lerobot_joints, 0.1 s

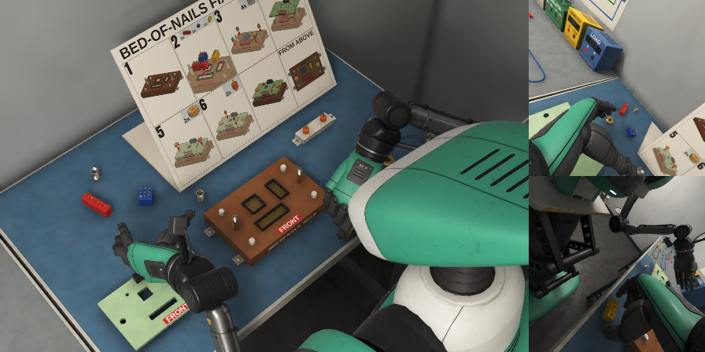R joints 13 52 -9 135 91 -88 -56, 314 -148 26, 9 7 -99, -23 97 5, 36, tips 15 12 125, 15 81 125, 6 44 74, -10 40 66, -21 39 60. L joints 10 13 -12 137 1 -74 101, 517 125 112, 63 -67 -40, -64 -74 22, 96, tips 15 12 123, 21 -106 124, 4 -106 125, -13 -107 122, -28 -104 102. Torso joints 237. Camera -102 498 1156, 42 -43 -80, -73 -68 -1
{"right_j1.pos": 13.0, "right_j2.pos": 51.9, "right_j3.pos": -8.6, "right_j4.pos": 134.8, "right_j5.pos": 90.9, "right_j6.pos": -88.0, "right_j7.pos": -55.7, "right_grip.pos": 37, "right_thumb_x.pos": 14.8, "right_thumb_y.pos": 11.7, "right_thumb_z.pos": 124.7, "right_index_x.pos": 14.8, "right_index_y.pos": 81.4, "right_index_z.pos": 124.9, "right_middle_x.pos": 6.0, "right_middle_y.pos": 43.8, "right_middle_z.pos": 74.3, "right_ring_x.pos": -9.7, "right_ring_y.pos": 40.3, "right_ring_z.pos": 66.0, "right_little_x.pos": -21.4, "right_little_y.pos": 39.3, "right_little_z.pos": 59.6, "left_j1.pos": 10.4, "left_j2.pos": 13.4, "left_j3.pos": -12.4, "left_j4.pos": 136.6, "left_j5.pos": 0.8, "left_j6.pos": -74.2, "left_j7.pos": 100.7, "left_grip.pos": 100, "left_thumb_x.pos": 15.0, "left_thumb_y.pos": 12.0, "left_thumb_z.pos": 123.1, "left_index_x.pos": 21.1, "left_index_y.pos": -105.6, "left_index_z.pos": 124.2, "left_middle_x.pos": 4.0, "left_middle_y.pos": -106.2, "left_middle_z.pos": 125.3, "left_ring_x.pos": -12.6, "left_ring_y.pos": -106.9, "left_ring_z.pos": 121.5, "left_little_x.pos": -28.1, "left_little_y.pos": -104.4, "left_little_z.pos": 102.2, "t1.pos": 236.6}

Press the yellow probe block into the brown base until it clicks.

{"right_j1.pos": 12.3, "right_j2.pos": 51.9, "right_j3.pos": -8.8, "right_j4.pos": 134.7, "right_j5.pos": 90.3, "right_j6.pos": -87.5, "right_j7.pos": -56.2, "right_grip.pos": 37, "right_thumb_x.pos": 15.3, "right_thumb_y.pos": 12.2, "right_thumb_z.pos": 124.4, "right_index_x.pos": 14.7, "right_index_y.pos": 81.6, "right_index_z.pos": 124.9, "right_middle_x.pos": 6.0, "right_middle_y.pos": 43.9, "right_middle_z.pos": 74.3, "right_ring_x.pos": -9.8, "right_ring_y.pos": 40.3, "right_ring_z.pos": 66.1, "right_little_x.pos": -21.4, "right_little_y.pos": 39.5, "right_little_z.pos": 59.8, "left_j1.pos": 10.4, "left_j2.pos": 13.4, "left_j3.pos": -12.5, "left_j4.pos": 136.6, "left_j5.pos": 0.8, "left_j6.pos": -74.3, "left_j7.pos": 100.7, "left_grip.pos": 100, "left_thumb_x.pos": 15.0, "left_thumb_y.pos": 12.0, "left_thumb_z.pos": 123.1, "left_index_x.pos": 21.1, "left_index_y.pos": -105.6, "left_index_z.pos": 124.2, "left_middle_x.pos": 4.0, "left_middle_y.pos": -106.2, "left_middle_z.pos": 125.3, "left_ring_x.pos": -12.6, "left_ring_y.pos": -106.9, "left_ring_z.pos": 121.5, "left_little_x.pos": -28.1, "left_little_y.pos": -104.4, "left_little_z.pos": 102.2, "t1.pos": 236.6}
